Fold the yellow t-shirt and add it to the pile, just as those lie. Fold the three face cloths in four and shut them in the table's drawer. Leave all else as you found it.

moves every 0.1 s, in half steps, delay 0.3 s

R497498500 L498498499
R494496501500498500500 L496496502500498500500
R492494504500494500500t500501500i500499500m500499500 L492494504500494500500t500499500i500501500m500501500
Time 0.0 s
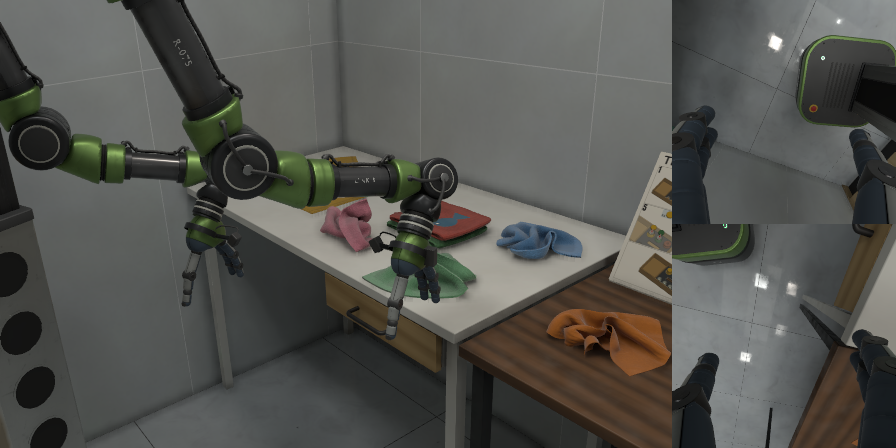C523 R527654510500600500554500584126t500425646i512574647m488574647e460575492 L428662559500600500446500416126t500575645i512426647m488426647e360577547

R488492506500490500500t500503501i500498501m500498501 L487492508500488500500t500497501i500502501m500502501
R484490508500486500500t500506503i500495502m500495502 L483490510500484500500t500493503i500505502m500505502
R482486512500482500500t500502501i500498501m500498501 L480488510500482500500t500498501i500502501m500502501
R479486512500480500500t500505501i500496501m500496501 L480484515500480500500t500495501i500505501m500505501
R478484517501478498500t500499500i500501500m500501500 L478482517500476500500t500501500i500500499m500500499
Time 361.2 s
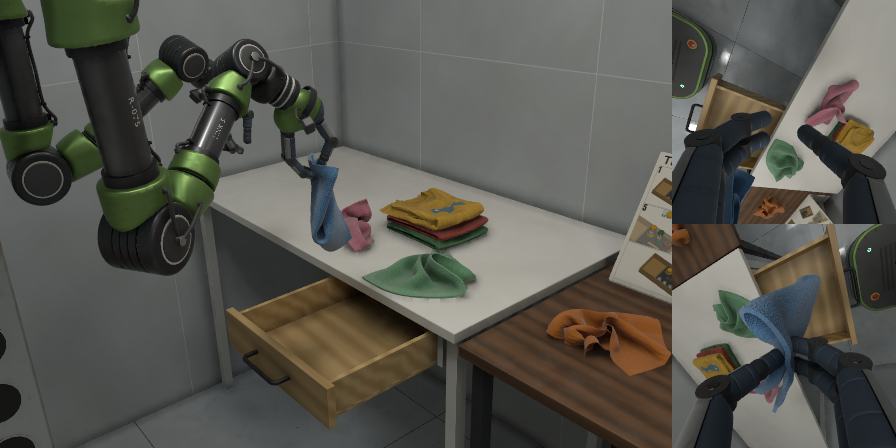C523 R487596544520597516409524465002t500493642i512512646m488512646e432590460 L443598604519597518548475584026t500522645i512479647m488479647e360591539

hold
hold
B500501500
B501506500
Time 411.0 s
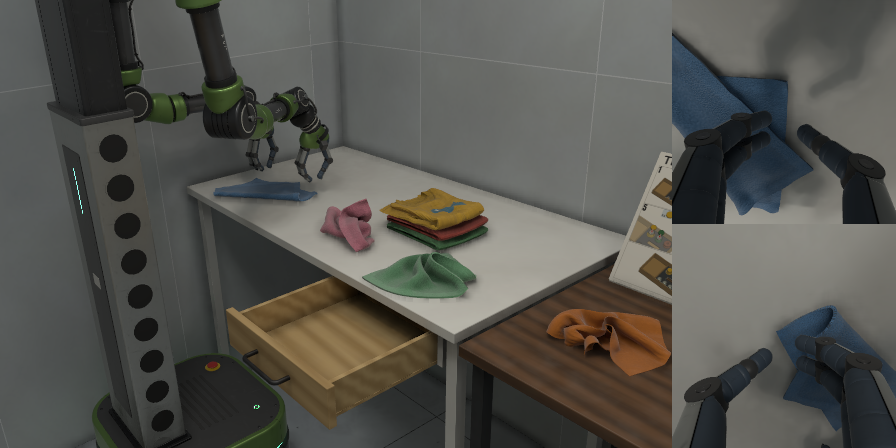C523 R473660724492600502413494450022t500480646i512519646m488519647e433592634 L431662760500600492565506575025t500522646i512480646m488480647e353594699

R490536497500480500500 L488532496500494500500
R494538498500482500500 L494532498500496500500
R497536498500488500500 L497528498
R498530499 L498520499
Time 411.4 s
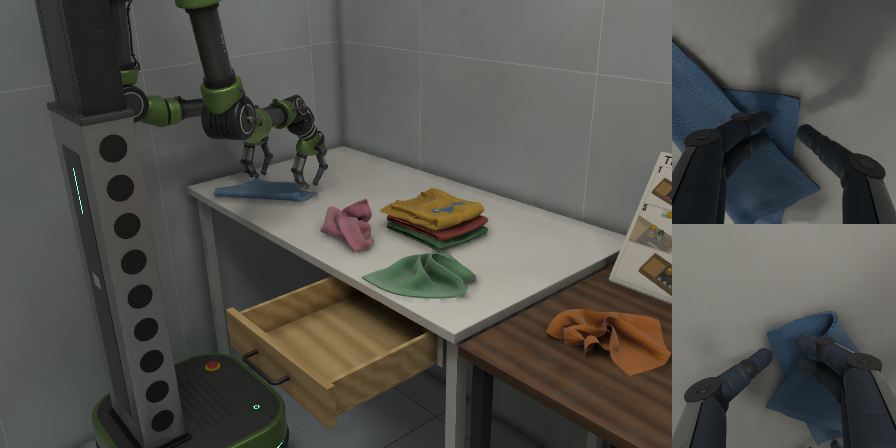C523 R470665724492600501421494439022t500480646i512519646m488519647e432592633 L428667760499600492562506578025t500522646i512480646m488480647e351593697

R501518498 L500512500
R503506500 L502506501m500501500
R503504500t500504499i500497499m500497499 L502506501t500495499i500504499m500505499
R503504502t500510497i500492498m500492498 L503506502t500489496i500509497m500509497
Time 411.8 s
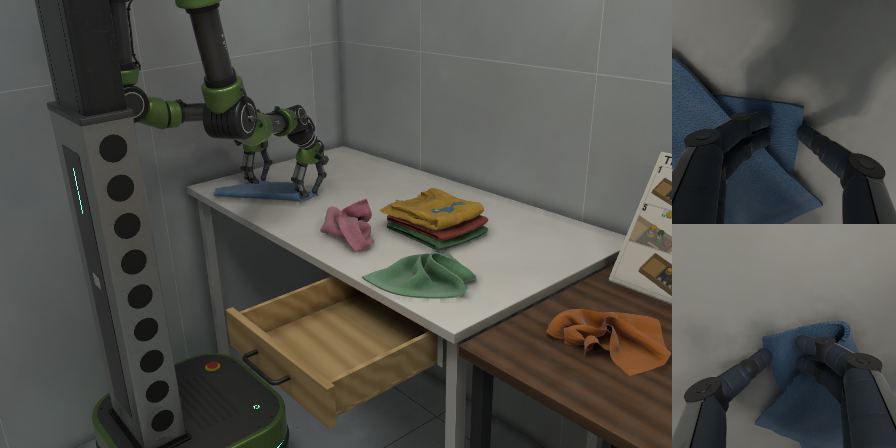C523 R470672724492600500425494434022t500480645i512519646m488519646e433592634 L427671760499600492561506579024t500521645i512480646m488480647e351594698

R505504504t500517493i500487496m500486495 L503506502t500482493i500515496m500515495
R505504504t500520490i500483494m500483493 L503504502t500480490i500517494m500517493
R504502501t500516492i500485495m500486495 L502502504t500485493i500513496m500514495
R504500501t500513494 L502500504i500511496m500511496
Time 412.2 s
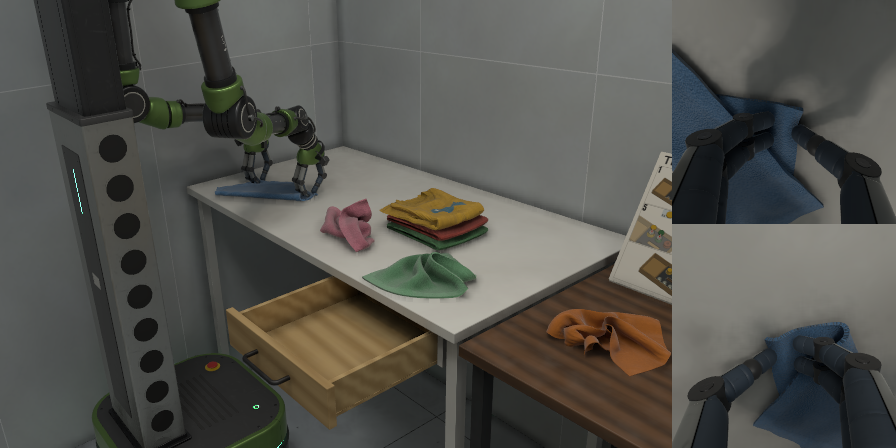C523 R470672725492600500425494434011t500487643i512515645m488515645e433592635 L428672760499600492561506579012t500514643i512485644m488485645e352594698

R504500501 Lt500489495
R504500501t500514493m500488495 L502500504t500488495m500511496
Ri500488495
R503502500 Li500511496
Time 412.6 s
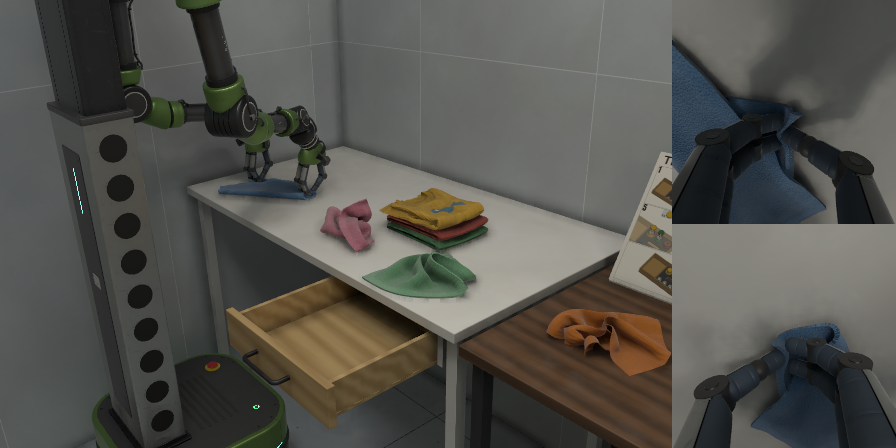C523 R471672726491600500425494434000t500493641i512510644m488509644e434592636 L428672761499600492561507579000t500506640i512491643m488492643e353594699

Ri500487495 L500500500t500487494i500512496m500512495
hold
hold
Rm500487495 Lt500486493i500513495m500513495
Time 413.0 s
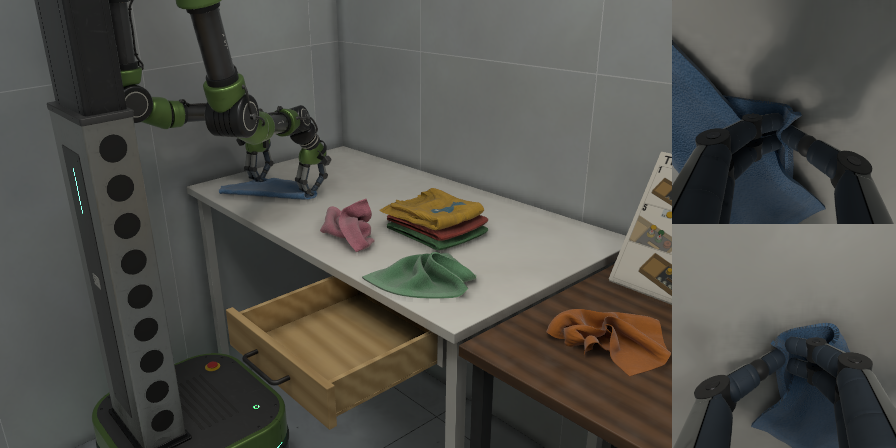C523 R472672726491600500426494434000t500493641i512510644m488509644e434591637 L429672762499600492561507579000t500506641i512491643m488492644e353594699

hold
hold
Rt500515493 Lm500514494
hold
Lt500485492i500513494
Rt500515492
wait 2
R501492496501502498500 L500492497503496500500
R501480493502504497500 L502480497504494498500
R503464490502506497500i500486494 L507464495502490497500
R504452488504508495500m500487494 L511450493504488495500
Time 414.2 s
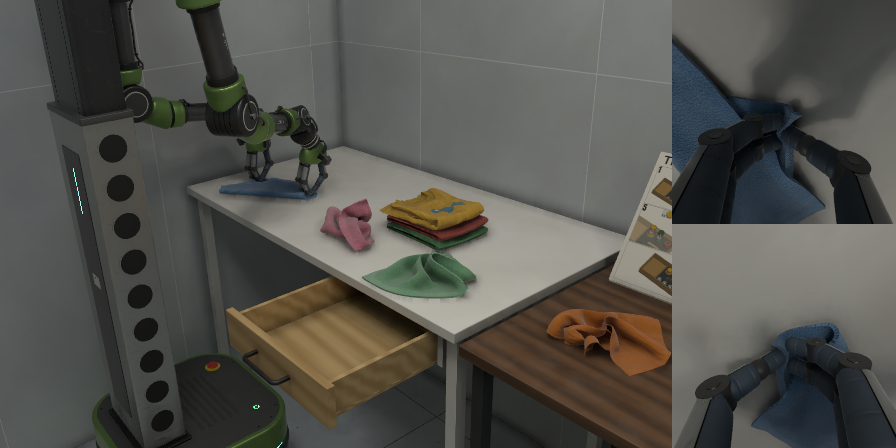C523 R472672726492600500425494434000t500493642i512510644m488509644e434591637 L429672762499600492561506579000t500506642i512492644m488492645e353594700

R505440487505510494500 L513440490505484494500
R507432485503512492500 L517432491507484495500
R512424481503512492500 L525424491505490497500
R518422481504512495500 L533420490504500495500
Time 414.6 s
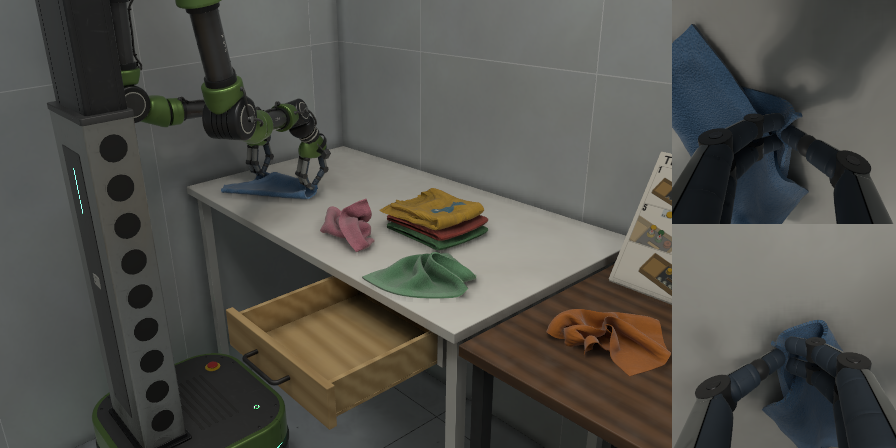C523 R473666725494600503423497437000t500493642i512509644m488509644e433592634 L431665761502600495556503583000t500506642i512492644m488493645e352594699

R526422480504510498500 L539420490504506495500
R530420481504510498500 L541420489502506497500
R533422480502510497500 L546420490502506497500
R535422482502510497500 L546422493502506497500
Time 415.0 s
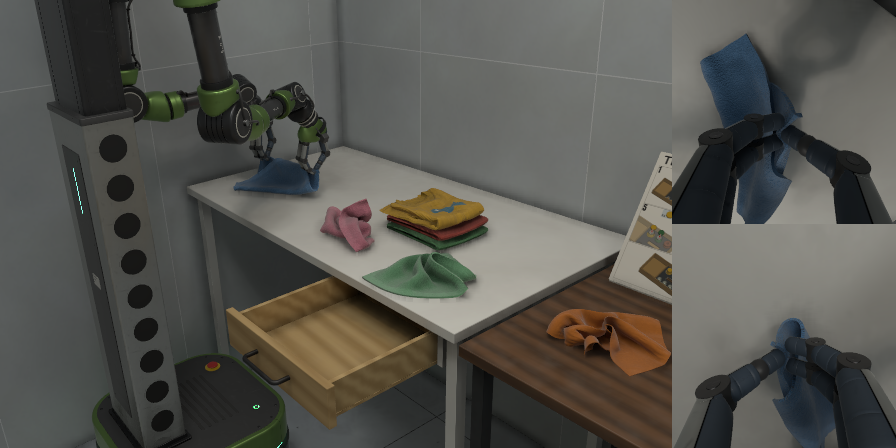C523 R475652722498600506418502442000t500493642i512509644m488509644e431593629 L435652760505600498552499585000t500506642i512492644m488493645e351594698

R535422484502510497500 L545422495502508497500
R533420488502510497500 L542422498502506497500
R530420491502508497500 L543420501502506497500
R529420495502506497500 L542420502502506497500
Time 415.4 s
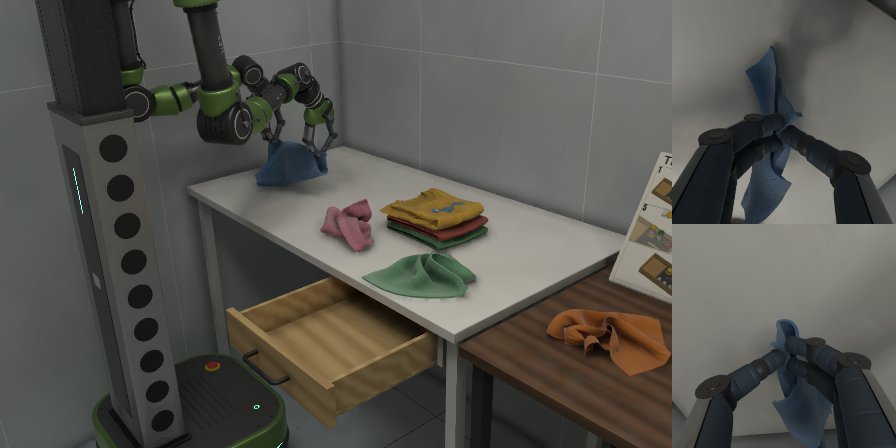C523 R481638719500600508415504448000t500493642i512509644m488509644e431593627 L444638758507600500555496583000t500506642i512492644m488493645e355594701

R531420499502506497500 L540420504502506497500
R533420500501506496500 L539420505502506497500
R532422502501506496500 L539424508502506497500
R530428503 L535428510
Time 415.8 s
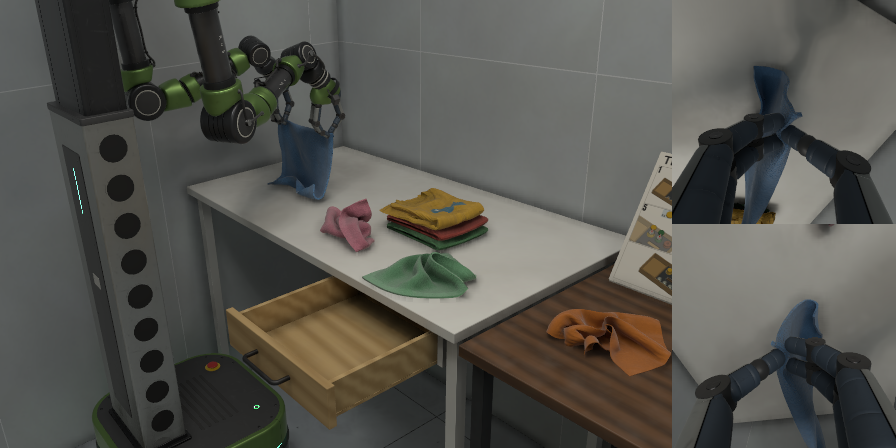C523 R487623718502600510413506452000t500493642i512509644m488509644e433593629 L452623759509600501559494581000t500506642i512492644m488493644e362594705

R525436504501504498500 L531436509501504498500
R521446506501504498500 L527446508501504498500
R516456505 L519458508503504500500
R512466501500502497500 L513468505
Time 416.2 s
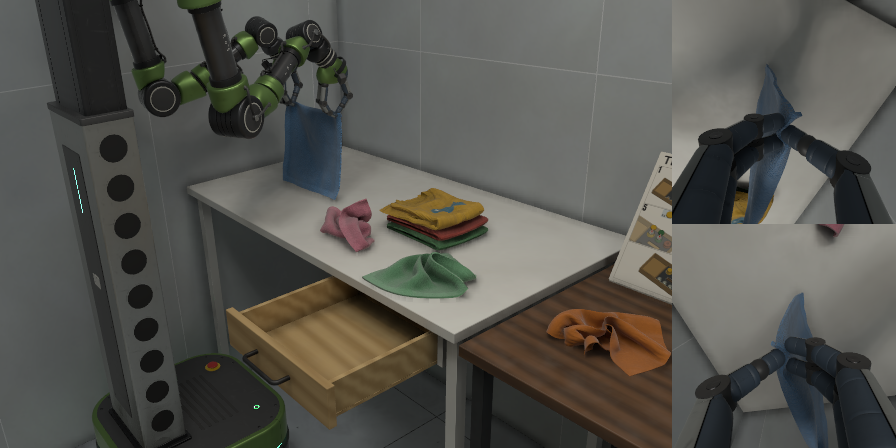C523 R493610718504599510411509455000t500493642i512509644m488509644e436592635 L459610761511599502561492579000t500506642i512492644m488493644e371593710

R506480502 L508480503
L503490500
R498498499 L500496497501500498500
L498498499
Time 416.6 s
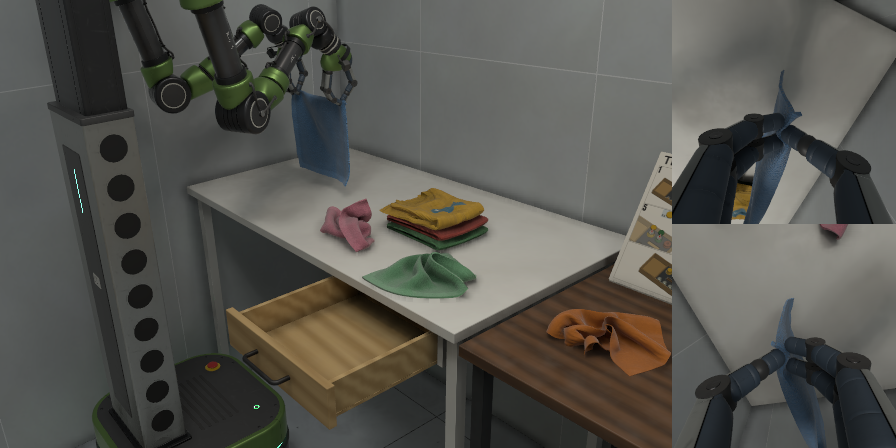C523 R497602719506599510411510456000t500493642i512509644m488509644e440590640 L463603762511599503563491577000t500506642i512492644m488493644e378591713

hold
hold
hold
hold
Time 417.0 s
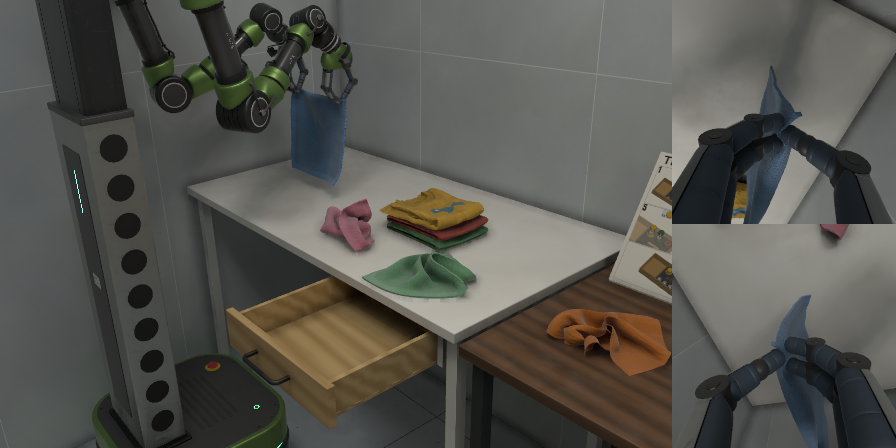C523 R497602719506599510410510457000t500493642i512509644m488509644e440590640 L463602762512599503563490577000t500506642i512492644m488493644e378591713

hold
hold
hold
hold
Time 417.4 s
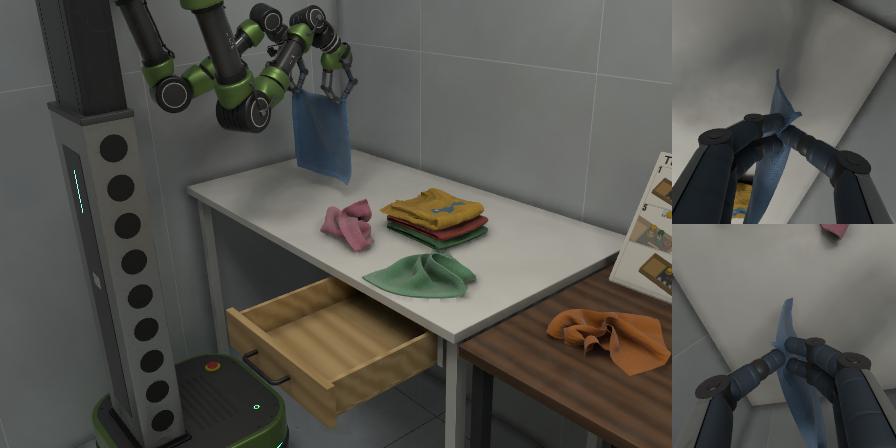C523 R497602719506599510410510457000t500493642i512509644m488509644e440590640 L463602762512599503563490577000t500506642i512492644m488493644e378591713

hold
hold
hold
hold
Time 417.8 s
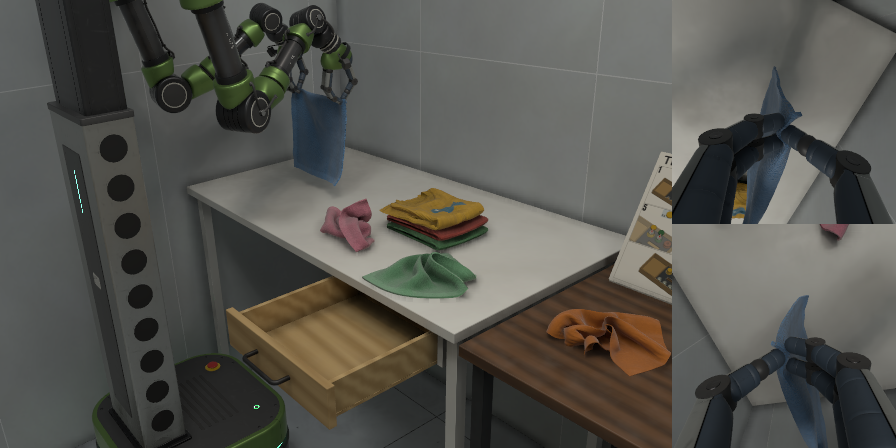C523 R497602719506599510410510457000t500493642i512509644m488509644e440590640 L463602762512599503563490577000t500506642i512492644m488493644e378591713

hold
hold
hold
hold
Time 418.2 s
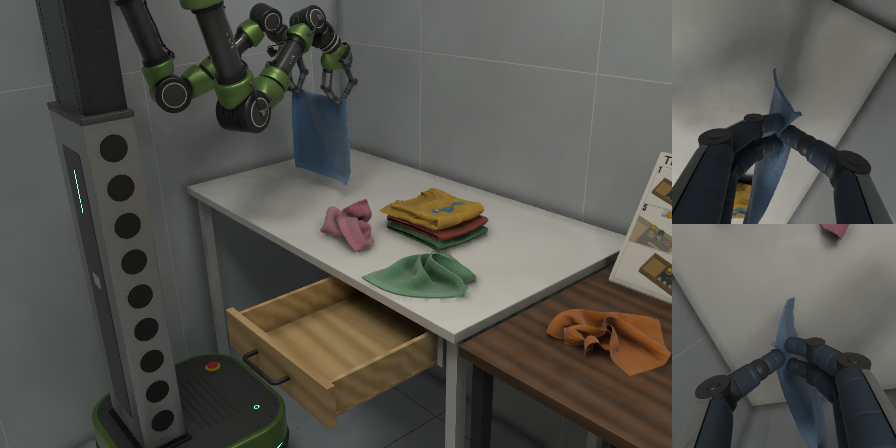C523 R497602719506599510410510457000t500493642i512509644m488509644e440590640 L463602762512599503563490577000t500506642i512492644m488493644e378591713

hold
hold
hold
hold
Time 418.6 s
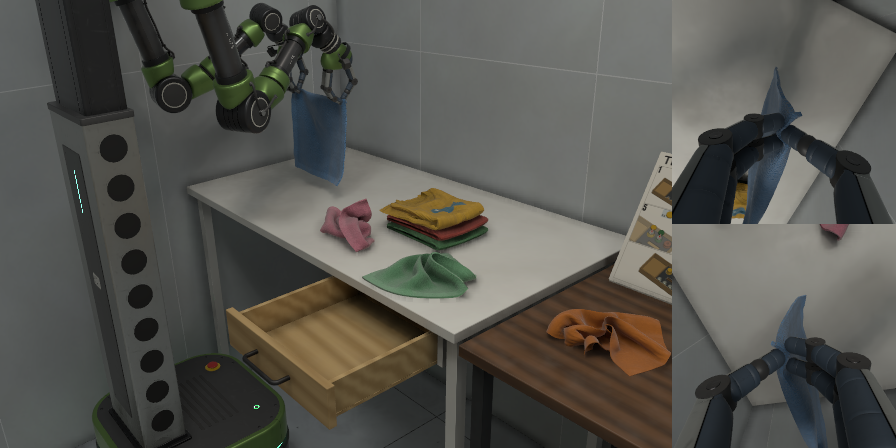C523 R497602719506599510410510457000t500493642i512509644m488509644e440590640 L463602762512599503563490577000t500506642i512492644m488493644e378591713

hold
hold
hold
hold
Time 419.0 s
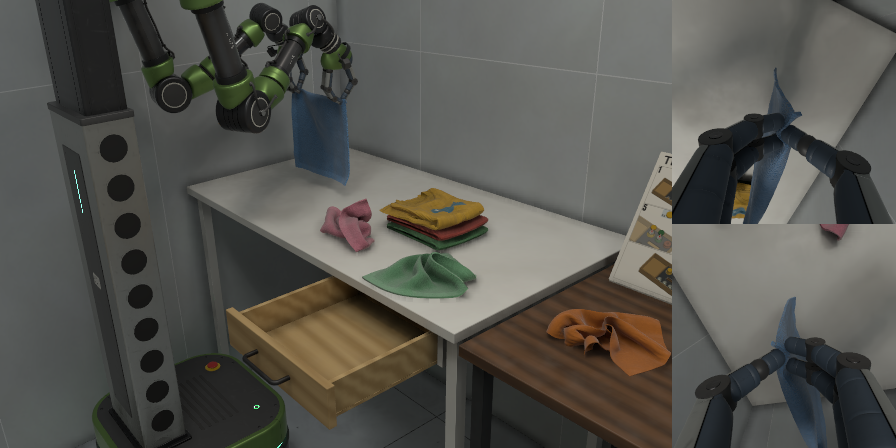C523 R497602719506599510410510457000t500493642i512509644m488509644e440590640 L463602762512599503563490577000t500506642i512492644m488493644e378591713

hold
hold
hold
hold
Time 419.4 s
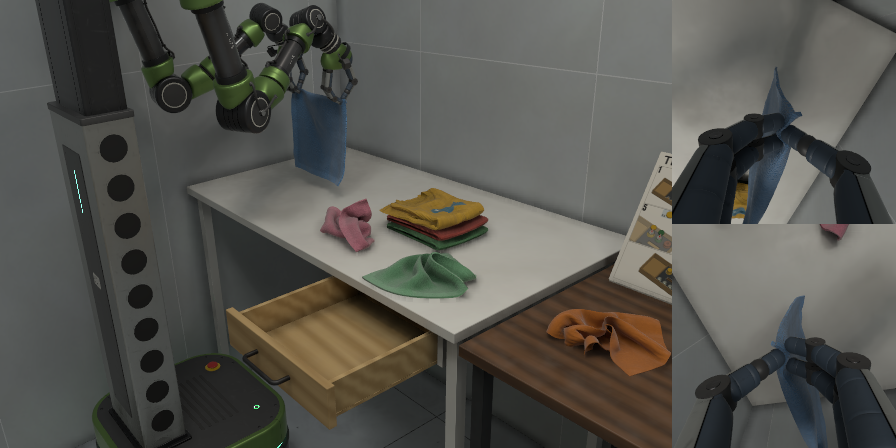C523 R497602719506599510410510457000t500493642i512509644m488509644e440590640 L463602762512599503563490577000t500506642i512492644m488493644e378591713

hold
hold
hold
hold
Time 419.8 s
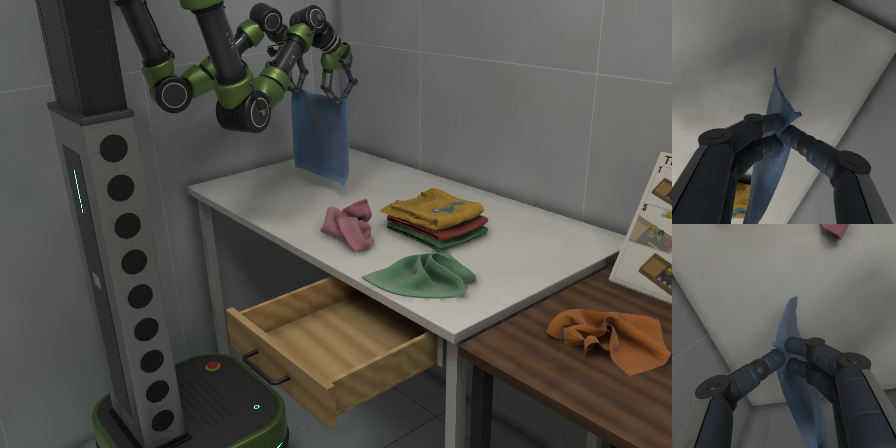C523 R497602719506599510410510457000t500493642i512509644m488509644e440590640 L463602762512599503563490577000t500506642i512492644m488493644e378591713

hold
hold
R500500500
R506504505 L505504504
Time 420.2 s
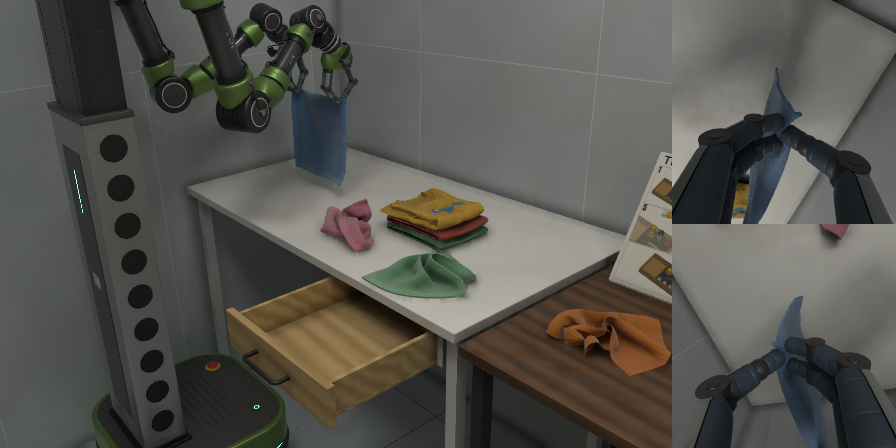C523 R497602719506599510410510457000t500493642i512509644m488509644e440590640 L463602762512599503563490577000t500506642i512492644m488493644e378591713

R513512510 L513512510
R519518515 L519520515
R520524516 L522526514
R516528512 L519530512
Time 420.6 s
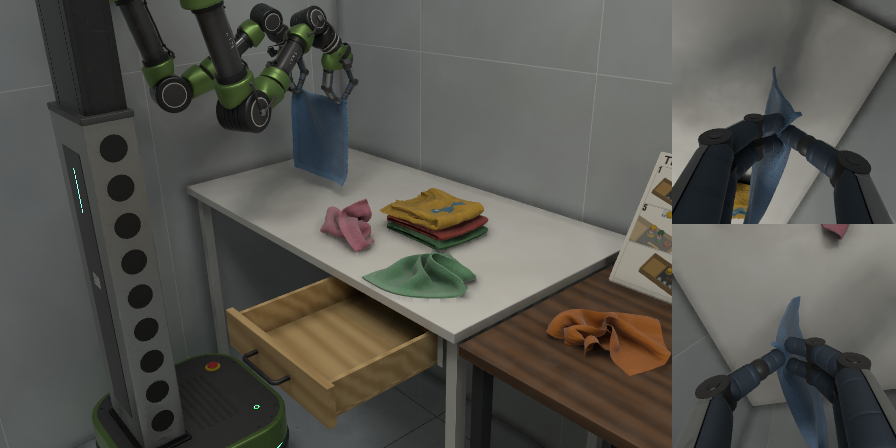C523 R497602720506599510410510457000t500493642i512509644m488509644e440590641 L463602762512599503563490577000t500506642i512492644m488493644e378591713

R508532503501500498500 L508532506
R487532487 L486530489501500498500
R468530472502500497500 L465528473502500497500
R450528460502500497500 L450528460
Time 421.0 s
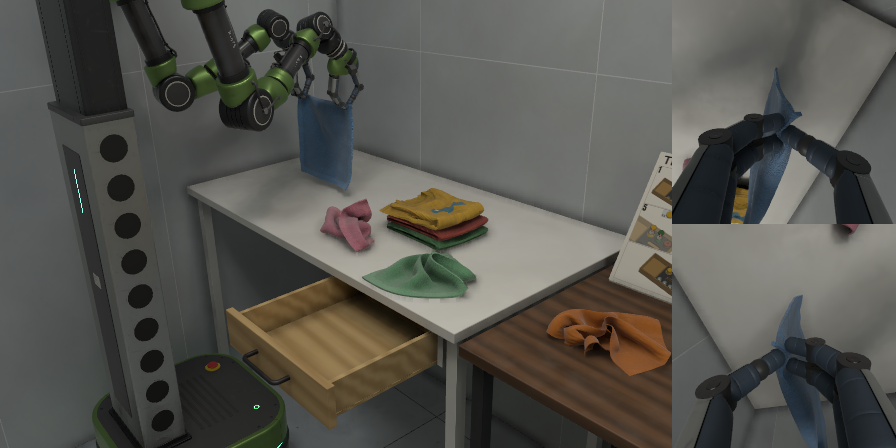C523 R501607723506599510410510457000t500493642i512509644m488509644e441589642 L468608766511599503563490577000t500506642i512492644m488493644e380591714

R443528456502500497500 L443528456502500497500
R445532457 L445532457
R451536462502500497500 L452536460503500500500
R456538465 L456538465503500500500
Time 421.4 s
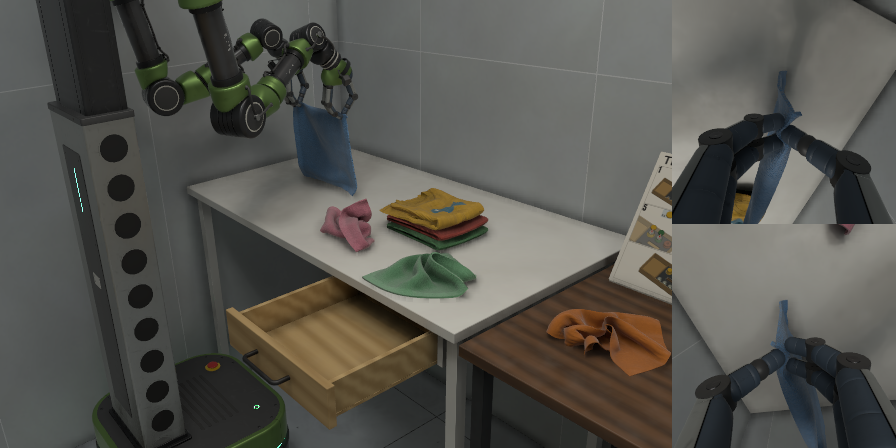C523 R495613718507599511411512457000t500493642i512509644m488509644e437591636 L462613761513599504562489577000t500506642i512492644m488493644e373592711

R459540465 L456540465
R456540465501500498500 L456540465501500498500
R456542465 L456542465502500497500
R456542465 L456542465
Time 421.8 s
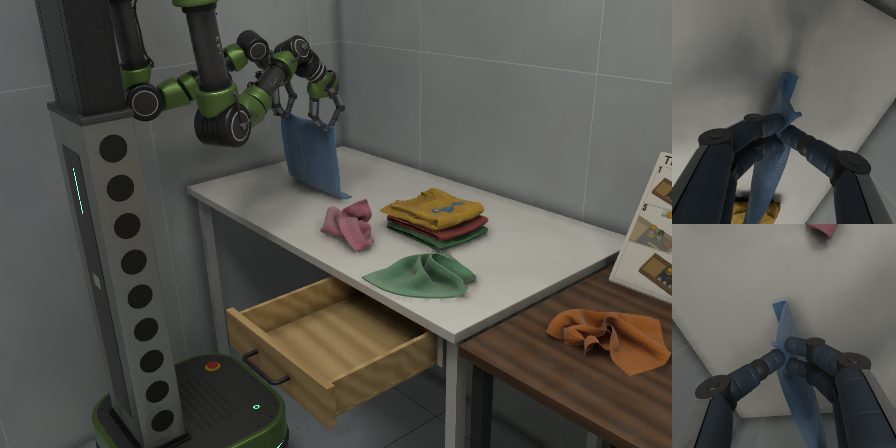C523 R487620711509599512411514457000t500493642i512509644m488509644e430594624 L453620754513599506562487577000t500506642i512492644m488493644e361594705

R459542465 L457544464
R458544467501500498500 L460544466
R459544468 L459544468
R462542470 L462542470
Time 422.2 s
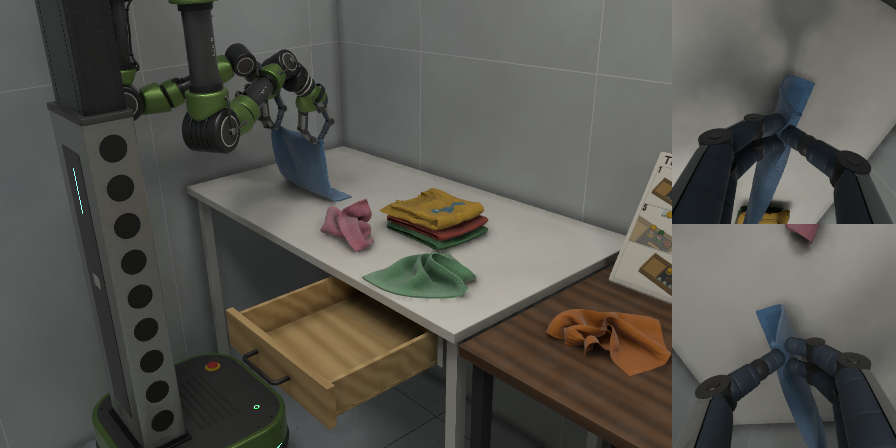C523 R479628705510599513411514457000t500493642i512509644m488509644e425594614 L445628748515599507562485577000t500506642i512492644m488493644e349593700

R467538471 L465538473
R470534477 L470534477
R475530480 L473530479
R480524484 L480524484
